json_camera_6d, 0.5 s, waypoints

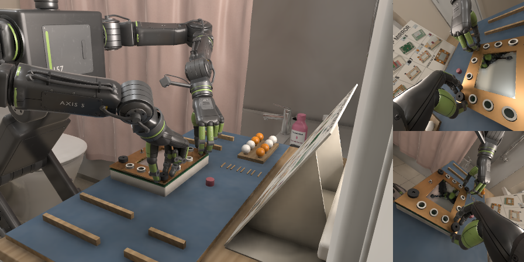R -77 98 766, -4 94 35, 53 -28 80, 27, tips 16 26 124, 25 68 125, 5 67 125, -11 42 57, -22 42 52. L 14 44 925, -3 94 34, -28 -34 90, 28, tips 19 -26 124, 24 -71 125, 5 -68 125, -10 -40 59, -22 -40 54. Base. Camera 423, 3 -94 -34
{"right": {"position": [-0.077, 0.098, 0.766], "rotation": [-0.845, -0.215, 0.489, 0.533, -0.275, 0.800], "gripper": 0.027, "thumb": [0.016, 0.026, 0.124], "index": [0.025, 0.068, 0.125], "middle": [0.005, 0.067, 0.125], "ring": [-0.011, 0.042, 0.057], "little": [-0.022, 0.042, 0.052]}, "left": {"position": [0.014, 0.044, 0.925], "rotation": [-0.959, 0.067, -0.275, -0.282, -0.336, 0.899], "gripper": 0.028, "thumb": [0.019, -0.026, 0.124], "index": [0.024, -0.071, 0.125], "middle": [0.005, -0.068, 0.125], "ring": [-0.010, -0.040, 0.059], "little": [-0.022, -0.040, 0.054]}, "base": [0.000, 0.000, 0.000]}

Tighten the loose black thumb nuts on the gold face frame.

{"right": {"position": [-0.076, 0.099, 0.767], "rotation": [-0.975, -0.113, 0.192, 0.219, -0.331, 0.918], "gripper": 0.029, "thumb": [0.015, 0.025, 0.124], "index": [0.024, 0.069, 0.125], "middle": [0.006, 0.069, 0.125], "ring": [-0.010, 0.041, 0.063], "little": [-0.022, 0.040, 0.058]}, "left": {"position": [0.015, 0.045, 0.926], "rotation": [-0.806, 0.184, -0.563, -0.592, -0.292, 0.751], "gripper": 0.029, "thumb": [0.016, -0.024, 0.125], "index": [0.024, -0.069, 0.125], "middle": [0.006, -0.069, 0.125], "ring": [-0.010, -0.040, 0.064], "little": [-0.022, -0.040, 0.058]}, "base": [0.000, 0.000, 0.000]}
